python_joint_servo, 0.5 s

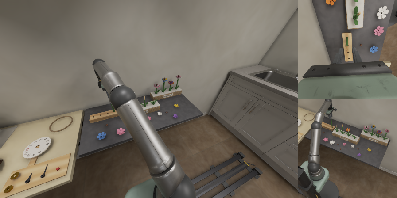R joints -22 47 -14 47 10 87 102, 676 189 220, 0 0 -100, -100 0 0, 31. Torso joints 443. Base. Camera 13 120 665, 73 -27 -63, -35 -94 0
arm.servo_j([-0.392, 0.822, -0.250, 0.817, 0.181, 1.520, 1.776])
arm.gripper.move(0.031)
torso.move(0.443)
base.move(0.000, 0.000, 0.000)

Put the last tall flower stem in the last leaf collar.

arm.servo_j([-0.396, 0.824, -0.248, 0.874, 0.183, 1.460, 1.771])
